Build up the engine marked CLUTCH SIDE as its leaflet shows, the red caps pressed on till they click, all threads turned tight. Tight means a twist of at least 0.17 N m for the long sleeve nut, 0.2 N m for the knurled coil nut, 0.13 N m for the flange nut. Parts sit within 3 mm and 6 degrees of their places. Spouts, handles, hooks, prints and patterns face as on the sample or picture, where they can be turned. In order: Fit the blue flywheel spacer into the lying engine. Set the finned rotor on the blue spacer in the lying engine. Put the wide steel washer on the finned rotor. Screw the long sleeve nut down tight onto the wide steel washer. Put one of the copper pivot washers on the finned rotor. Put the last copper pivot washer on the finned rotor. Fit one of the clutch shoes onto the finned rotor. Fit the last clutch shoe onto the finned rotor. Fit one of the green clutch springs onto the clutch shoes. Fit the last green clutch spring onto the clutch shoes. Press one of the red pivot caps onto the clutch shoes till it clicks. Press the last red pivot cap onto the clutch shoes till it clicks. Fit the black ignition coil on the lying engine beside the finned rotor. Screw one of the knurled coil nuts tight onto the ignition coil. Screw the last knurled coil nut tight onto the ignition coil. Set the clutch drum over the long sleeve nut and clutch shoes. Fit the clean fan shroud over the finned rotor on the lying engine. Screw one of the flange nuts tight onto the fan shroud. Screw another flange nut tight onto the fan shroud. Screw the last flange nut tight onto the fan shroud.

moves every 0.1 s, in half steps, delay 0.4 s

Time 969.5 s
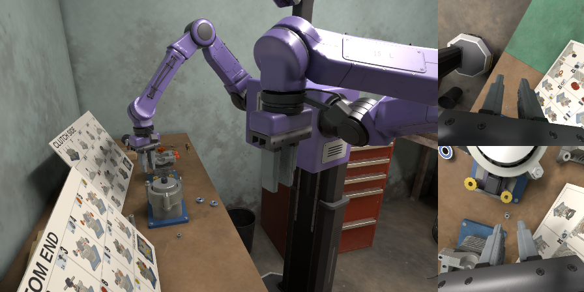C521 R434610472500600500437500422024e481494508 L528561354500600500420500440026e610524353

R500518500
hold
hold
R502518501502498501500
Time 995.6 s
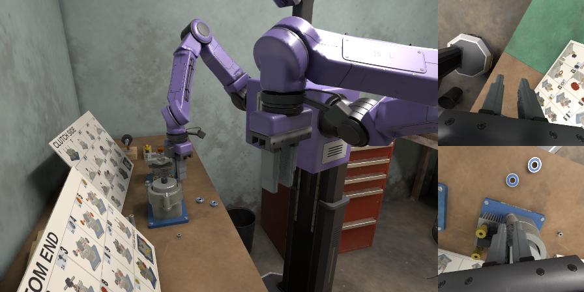C521 R466609457500600499554500416011e481493513 L528561354500600500420500440026e610524353

R502500501500628500500
R502500501500628500500
R502500501502628501500
R502500501502628501500e549498455
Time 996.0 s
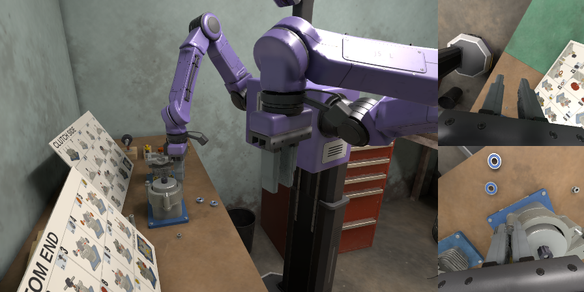C521 R466609457500600500479500402011e490489505 L528561354500600500420500440026e610524353

R500500500502628501500
R500500500500626500500
R500500500500620500500
R500500500500584500500
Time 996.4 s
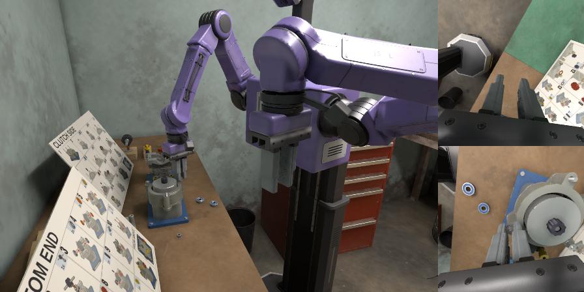C521 R466609457500600500422500438011e497487498 L527561354500600500420500440026e610524353

hold
hold
hold
R500500500502500501500
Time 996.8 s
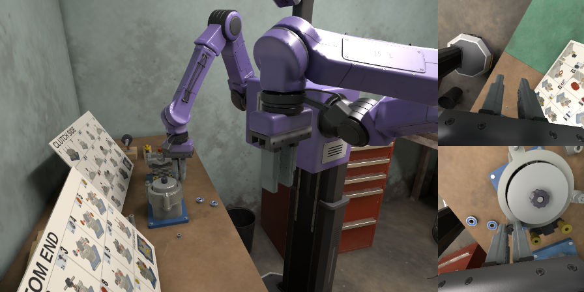C521 R466609457500600500401500514011e506488490 L528561354500600500420500440026e610524353

hold
hold
R500500500500500500510
R500500500500500500506
hold
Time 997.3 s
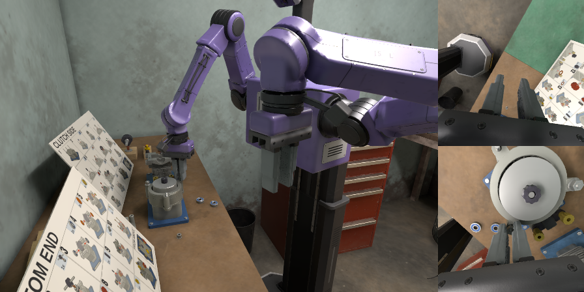C521 R466609457500600500402500519011e507488489 L528561354500600500420500440026e610524353

hold
R499500502500492500500
R499500502500456500500
R500500500500414500500
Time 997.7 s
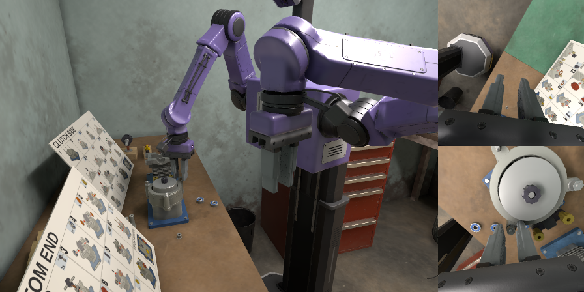C521 R466609457500600500402500519017e507488489 L528561354500600500420500440026e610524353

R500500500500384500500
R500500500500374500500e450498546
R502500501500372500500
R500500500500372500500
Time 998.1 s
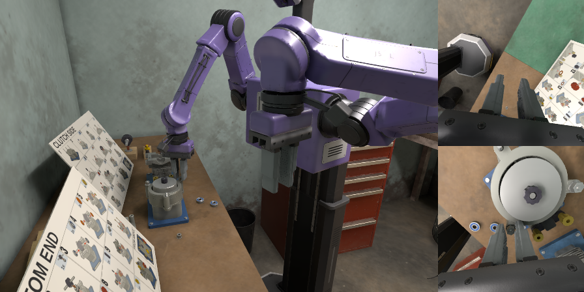C521 R466609457500600500401500512017e506488489 L528561354500600500420500440026e610524353

R500500500500372500500
R500500500501374498500
R500500500501374498500e446514549
R499500502500374500500
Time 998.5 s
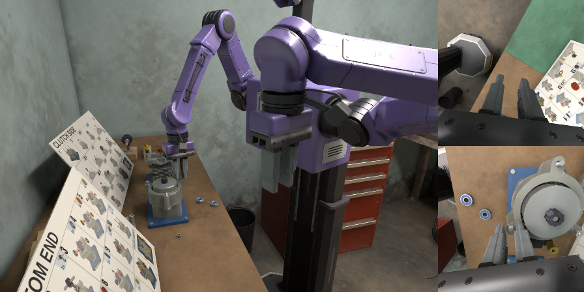C521 R466609457500600500424500435017e496488499 L528561354500600500420500440026e610524353

R499500502500372500500
R500500500500372500500e445526550
R500500500500372500500
R500500500500372500500
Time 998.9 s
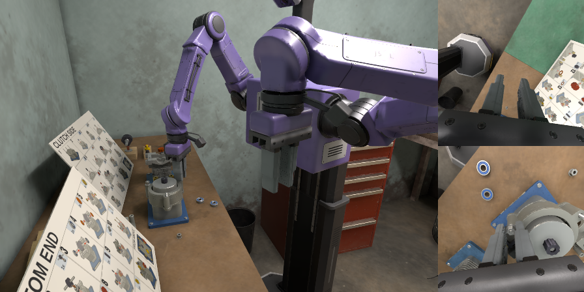C521 R466609457500600500483500402017e490489504 L528561354500600500420500440026e610524353

R500500500500372500500e449540548
R500500500500374500500
R500500500500374500500
R500500500500374500500e458548540
